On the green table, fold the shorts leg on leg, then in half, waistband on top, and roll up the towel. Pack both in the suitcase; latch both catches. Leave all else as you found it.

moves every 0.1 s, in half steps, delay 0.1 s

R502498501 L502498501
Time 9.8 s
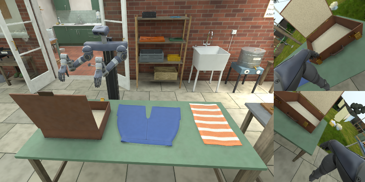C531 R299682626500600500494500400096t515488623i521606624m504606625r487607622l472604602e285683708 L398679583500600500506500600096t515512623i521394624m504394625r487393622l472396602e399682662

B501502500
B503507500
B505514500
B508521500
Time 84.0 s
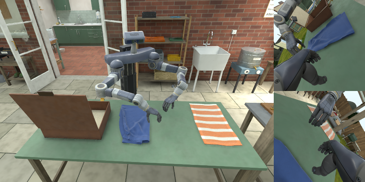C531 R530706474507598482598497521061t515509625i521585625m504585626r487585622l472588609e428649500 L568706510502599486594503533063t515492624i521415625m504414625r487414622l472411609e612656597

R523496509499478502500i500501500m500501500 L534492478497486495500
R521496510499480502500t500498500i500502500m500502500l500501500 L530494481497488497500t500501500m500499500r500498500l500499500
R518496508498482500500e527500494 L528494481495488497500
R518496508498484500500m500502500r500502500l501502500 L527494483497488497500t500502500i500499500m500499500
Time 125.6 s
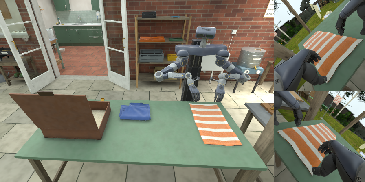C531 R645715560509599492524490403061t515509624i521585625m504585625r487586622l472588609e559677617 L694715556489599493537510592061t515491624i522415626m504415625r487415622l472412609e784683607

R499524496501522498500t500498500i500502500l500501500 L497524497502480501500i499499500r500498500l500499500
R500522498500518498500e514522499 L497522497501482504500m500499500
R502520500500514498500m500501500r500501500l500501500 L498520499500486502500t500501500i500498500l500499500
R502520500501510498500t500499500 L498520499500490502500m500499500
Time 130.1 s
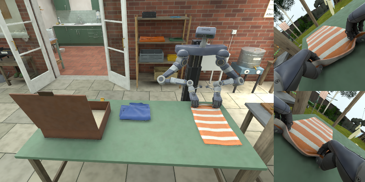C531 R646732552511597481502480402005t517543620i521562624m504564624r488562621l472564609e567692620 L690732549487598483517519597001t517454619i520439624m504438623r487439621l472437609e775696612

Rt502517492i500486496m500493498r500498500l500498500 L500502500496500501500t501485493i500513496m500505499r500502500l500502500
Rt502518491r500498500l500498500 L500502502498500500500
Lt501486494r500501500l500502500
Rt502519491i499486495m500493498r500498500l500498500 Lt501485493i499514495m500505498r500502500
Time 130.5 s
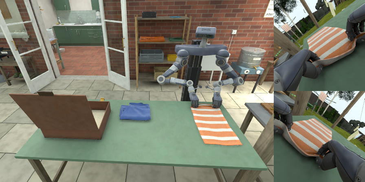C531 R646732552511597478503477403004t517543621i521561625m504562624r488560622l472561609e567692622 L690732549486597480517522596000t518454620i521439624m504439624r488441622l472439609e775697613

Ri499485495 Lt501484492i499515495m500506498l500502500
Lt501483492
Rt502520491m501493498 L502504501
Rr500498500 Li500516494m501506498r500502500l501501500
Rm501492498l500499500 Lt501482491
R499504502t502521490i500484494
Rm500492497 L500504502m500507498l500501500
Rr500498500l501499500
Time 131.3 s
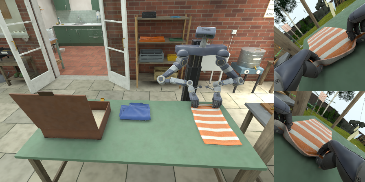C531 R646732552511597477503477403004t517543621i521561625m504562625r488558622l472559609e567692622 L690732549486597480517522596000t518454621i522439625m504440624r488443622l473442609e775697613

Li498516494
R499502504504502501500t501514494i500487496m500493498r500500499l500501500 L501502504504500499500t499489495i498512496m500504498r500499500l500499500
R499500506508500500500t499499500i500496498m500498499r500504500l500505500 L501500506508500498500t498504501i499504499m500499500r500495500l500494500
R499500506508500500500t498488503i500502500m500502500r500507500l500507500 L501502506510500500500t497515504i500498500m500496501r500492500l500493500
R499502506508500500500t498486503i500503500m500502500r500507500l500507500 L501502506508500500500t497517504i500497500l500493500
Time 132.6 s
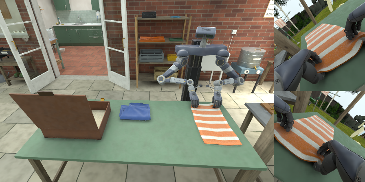C531 R646731555511599488503487401037t515521623i521572625m504574625r487572622l472574609e567691619 L690732551488599490518512598037t515479623i521428625m504426625r488428622l472426609e775695610

R500506508502500501500t500483500r500504500 L502508510t500518500m500498500r500496500
R500508508502500501500 L502508508502500500500
R500508508t501499501i500497500m500498500r500494500l500494500 Lt500510501i500501500m500501500r500501500l500502500
Rt501512500i500492499m500495499 L499508506t501493500i499506499m500503499r500507500l500507500
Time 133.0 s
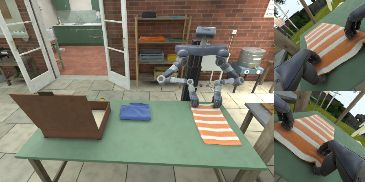C531 R646731556511599490503489401049t514512623i521576625m504576625r487577622l472578609e567690619 L691731552488599492518510598049t515488623i521424625m504424625r488423622l472421609e775695610

Rt502524497i499487497m500493498 Lt501480498i499512498m500506499
Rt502526495i499487497m500492498r500497500l500497500 L499508502500500500500t502472495i499514497m500507498
Rt501516497i500492498m500494499r500495500l500495500 Lt502478496i500510498m500507499r500504500l500504500
Rt500502500i500497500m500495500r500494500l500493500 Lt501493499i500505500m500506500r500506500l500506500
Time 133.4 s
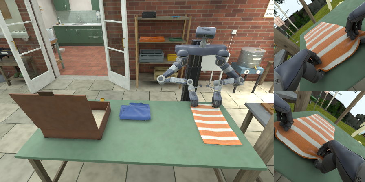C531 R646732556511599490503489401016t516535621i520562623m504569623r488569621l472571609e567691619 L691732553488599493518509598020t516468621i520437623m504430624r488431621l472428609e775695610

Rt499494503i500500502m500496501r500494500l500493500 L501502504t499504502i500501501m500505501r500507500l500508500
Rt500495502i500500501r500495500l500495500 Lt499504502i500501501m500505501r500506500
Rm500497501r500495500l500496500 Lt499503502r500505500l500505500
Rt500497501i500499501m500497501r500495500l500496500 Lt500503501m500504500r500505500l500504500
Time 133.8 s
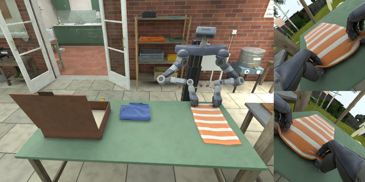C531 R646732556511599489503489401017t516531623i521561624m504565624r488563622l472564609e567690619 L691732553488599492518510598015t516467622i520440624m504435625r488437622l472436609e775695610

R500502502502500500500t499496501i500500501 Lt500504501i500500501l500504500
Lr500504500
Rm500498500r500497500l500498500 Lt500503501i500499501
Rt500498501 Lm500501501l501501500
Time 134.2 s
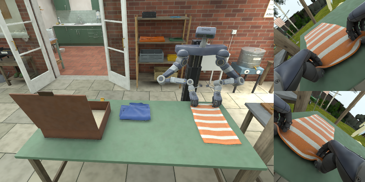C531 R646732556511599489503489401019t515528623i521561625m504563625r487559622l472560609e567690619 L691732553488599492518510598017t516471623i520441625m504437624r487441622l472440609e775695610

Lr500503499
R499502504 L501502504500500500500t500503501i501497501m500500501r500500499l500499500
R499498504500500500500r500498499l501499500 L501500504498500500500i501495501m500498501r500496500l500496500
R499492504498500500500i500499500 L501498504494498501500t499508500i500488500m500491500r500488500l500489500
R501484504496500499500m500499500r500497499 L501494504494498501500t499505500i500490500m500492500l500492500
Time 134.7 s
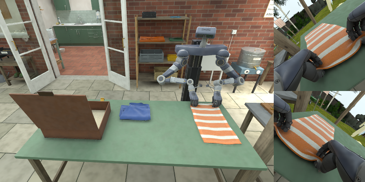C531 R646731556511599489503489401019t515527624i521561625m504562625r487557622l472558609e567690619 L691732553488599490518512598021t516473624i521437626m504436625r487440622l472439609e775695611

R501478504494500499500l500499500 L501492504496500501500t499506501m500492500r500491500l501491500
R501476504494500499500t500502500i500504500m500503500r500509500l500507500 L500494502t500499500i500500501m500499500r500497500l500495500
R501478504t500494500i500513500m500512500r500514500l500513500 L500494502498500500500i500502500m500501500l500497500
R501482504498500500500i500513501m500510501l500515500 L500494502t500496500i500501500m500501500r500502500l499500500e503494493
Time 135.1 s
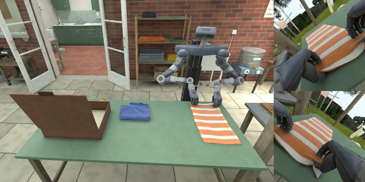C531 R646727556511598485503485401020t515527624i521562625m504563625r487560621l473561609e566690620 L691730553488598488518514597034t515478624i521429626m504429625r487429622l473428609e776696612

R501486504m500508500r500510500l501509500 L500494502t500497500i500502499r500506500l500506500
R499488506t500496500i500504500m500505500r500508500l500507500 L500494500t501492499i500505499m500501500
R499488506t500493500i500506500m500507500r500510500l500509500e497494495 L499494502t500497500i500504500m500504500l500503500
R499488506t500498500i500502500m500503500r500504500l499504500e499494494 L499494502t500496500i500504500m500505500r500502500l500501500
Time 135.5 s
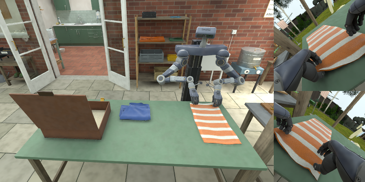C531 R646724557511598485503484401038t515521624i521574625m504574625r487573621l473574610e566690619 L691729553487598487518515597025t515472624i521433625m504430625r487435622l472433609e776695611

R499488506t500495500i500505500m500505500r500505500l500506500e499496496 Lt500498501i500503501m500505500r500503500l500502500
R500490508t500499500i501500500m500499500r500499500l500501500e500498498 L500496500t500497500i500504500m500505500r500503500l500503500
R500490508t500496500i500504500m500504500r500504500l500504500e500498500 L500494500t500496500i500505500m500505500r500504500l500505500
R499490506t500499500i501500500m500500501r500501500l500500499e500498500 Lt500495500i500505500m500505500r500504500l500504500
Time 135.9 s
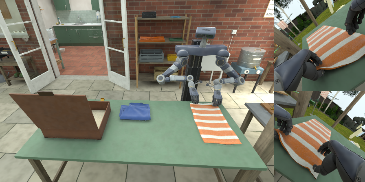C531 R646721558511598485503484401047t515516624i521578626m504577625r487578621l473580610e566689619 L691728553487598487518515597017t515469624i521437626m504436625r487438622l472435609e776695610

R499492506t500496500i500504500m500504500r500504500l500504500e500498500 L500498502i500505500m500505500r500505500l500505500
R499494506t500499500i500501500m500501500r500501500l500501500 L500498502i500502500m500502500l500504500
R499494506t500497500i500503500m500503500r500503500l500503500 Lt500491497i500505498m500503499r500506500l500506500
R499496506t500499500i499500500m500501500r500501500l500500499 L500498502t500496500i500505500m500504500
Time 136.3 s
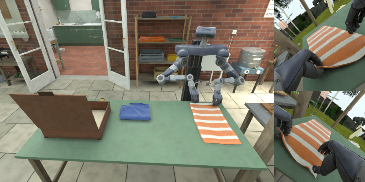C531 R646720559511598485503484401052t515513624i521580626m504580625r487581621l472583610e565688619 L691728553487598487518515597008t515465625i521442625m504441625r487443622l472441610e776694610

R499496506t500498500i500502500m500502500r500502500l500502500 Lt500496500m500505500r500506500l500506500
R501498506i500501500m500501500r500500501l500501500 Lm500504500r500506500l501506500
R501498506t500498500i500502500m500501500r500501500l500502500 Lt500496500i500506499m500505500r500506500l501506500
R501498506t500499500i500501500l501500500 Lt500494500i500507499m500505500
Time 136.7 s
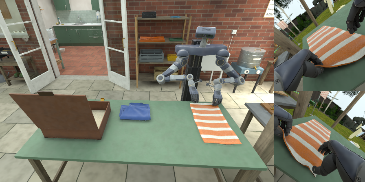C531 R646719560511598485503484401055t515512624i521582626m504582625r487583622l472585609e565688619 L691728553487598487518515597001t515462625i521446626m504446625r487450622l472448610e776694610

R499498506t500499500m500501500r500501500l500501500 L500498502m500505500
R501498506 L500496502t500497499i500507498m500506499
R501498506m500501500 L500492500t501485495i499509497m500505498
L500488500t502472489i498515494m500508496
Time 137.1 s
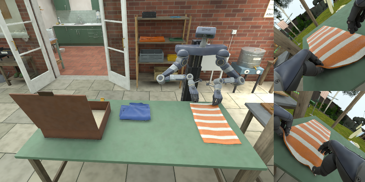C531 R646719561511598485503484401057t515511624i521583626m504583625r487584622l472586609e565688619 L691727553487598487518515597000t515463626i522448626m504449627r487453622l473451610e776694610

R499498504 L500484500t504462482i497519491m501509494
R499498506i500501500 L500480498
Rt500499500m500501500r500501500 L500478498i497520491
R501498504 L500478498
